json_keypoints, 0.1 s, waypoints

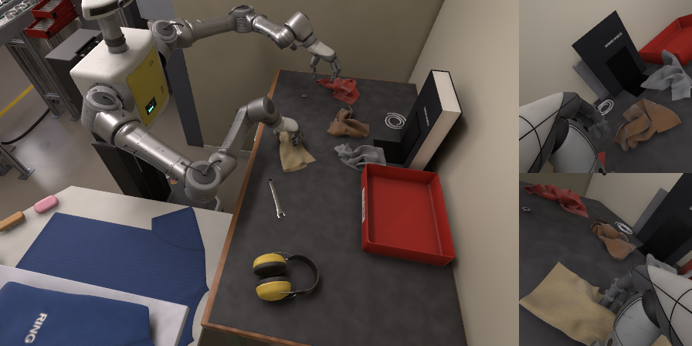R 645 39 941, -4 7 -100, 93 37 -1, 46, tips 14 20 134, 25 82 136, 7 83 135, -11 81 132. L 755 282 1092, 13 -2 -99, -98 15 -14, 54, tips 13 -16 134, 25 -86 135, 7 -86 135, -11 -86 132. Base. Camera 727 -834 1820, -14 61 -78, 98 21 -1
{"right": {"points": [649.0, 29.8, 1060.2, 613.8, 26.4, 940.8, 675.5, 51.1, 940.4], "thumb": [13.5, 19.9, 134.1], "index": [25.1, 82.3, 135.8], "middle": [6.6, 82.8, 135.1], "ring": [-11.2, 81.4, 131.8]}, "left": {"points": [739.3, 285.1, 1210.6, 719.3, 288.1, 1086.7, 791.6, 276.7, 1096.8], "thumb": [12.9, -15.8, 133.8], "index": [24.9, -85.9, 135.3], "middle": [7.0, -86.0, 135.1], "ring": [-11.3, -86.4, 131.7]}, "base": [0.0, 0.0, 0.000]}

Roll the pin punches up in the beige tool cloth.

{"right": {"points": [646.2, 50.7, 1058.1, 617.9, 47.8, 938.7, 664.1, 70.5, 938.3], "thumb": [14.6, 28.1, 133.1], "index": [24.9, 77.8, 135.4], "middle": [6.6, 80.9, 135.3], "ring": [-11.2, 80.2, 131.6]}, "left": {"points": [739.7, 285.8, 1210.1, 719.4, 288.7, 1086.2, 792.2, 277.2, 1096.3], "thumb": [12.6, -15.9, 134.1], "index": [24.9, -85.3, 135.3], "middle": [6.9, -85.4, 135.0], "ring": [-11.3, -85.9, 131.7]}, "base": [0.3, 0.0, 0.000]}
